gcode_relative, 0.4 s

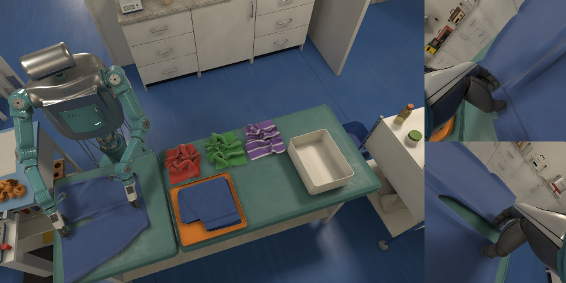R 588 -252 713, 0 0 -100, 100 8 0, 61, tips 15 10 124, 21 86 125, 4 86 125. L 555 135 714, 1 0 -100, -100 -8 -1, 38, tips 15 -20 124, 21 -73 126, 4 -73 125. Base. Camera 1292 487 2253, -54 10 -84, 28 96 -7

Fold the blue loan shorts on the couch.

T1 G91 G1 X0.0 Y0.0 Z0.0 A0.0 B0.0 C0.0 S62.0
T1 M100 (thumb) 0.0 8.8 0.3
T1 M100 (index) 0.2 -4.2 0.2
T1 M100 (middle) 0.0 -1.2 0.9
T2 G91 G1 X0.2 Y-0.1 Z1.4 A0.0 B0.0 C0.0 S34.8
T2 M100 (thumb) 0.4 -5.6 -0.1
T2 M100 (index) -0.1 4.3 -0.2
T2 M100 (middle) 0.4 2.4 -0.6
